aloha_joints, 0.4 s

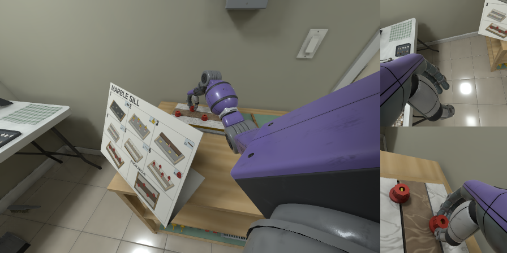R joints 62 40 18 69 33 -79 -16, 561 -550 49, -1 0 -100, 98 -21 -1, 17, tips 15 31 123, 24 65 125, 7 63 124, -10 40 63. L joints 150 28 -80 34 90 -115 -19, 558 292 435, -37 20 -91, -79 44 42, 30, tips 15 -24 125, 23 -69 125, 6 -69 125, -10 -40 66. Torso joints 392. Base. Head -49 41. Camera 154 -63 459, 50 -56 -66, -75 -66 0
[2.620, 0.485, -1.391, 0.596, 1.573, -2.008, -0.335, 0.31, 0.015, -0.024, 0.125, 0.023, -0.069, 0.125, 0.006, -0.069, 0.125, -0.010, -0.040, 0.066, 1.085, 0.693, 0.312, 1.205, 0.567, -1.374, -0.284, 0.18, 0.015, 0.031, 0.123, 0.024, 0.065, 0.125, 0.007, 0.063, 0.124, -0.010, 0.040, 0.063, 0.392, 0.000, 0.000, 0.000, -0.847, 0.721]

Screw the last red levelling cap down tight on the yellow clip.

[2.623, 0.479, -1.392, 0.587, 1.572, -2.008, -0.339, 0.31, 0.015, -0.024, 0.125, 0.023, -0.069, 0.125, 0.006, -0.069, 0.126, -0.010, -0.040, 0.066, 1.179, 0.512, 0.232, 1.258, -0.169, -1.547, 0.671, 0.02, 0.016, 0.043, 0.120, 0.023, 0.057, 0.123, 0.006, 0.057, 0.122, -0.010, 0.041, 0.058, 0.391, 0.000, 0.000, 0.000, -0.845, 0.721]
